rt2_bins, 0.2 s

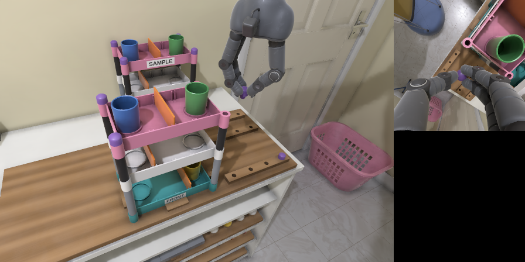R 593 -297 323, 0 -1 -100, 98 21 -1, 5, tips 0 -14 176, 15 11 177, -15 16 178. Base. Camera 383 116 577, 48 -58 -66, -74 -67 6

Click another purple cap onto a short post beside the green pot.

0 145 131 144 129 128 123 255 128 128 128 128 128 128 128 128 128 128 128 128
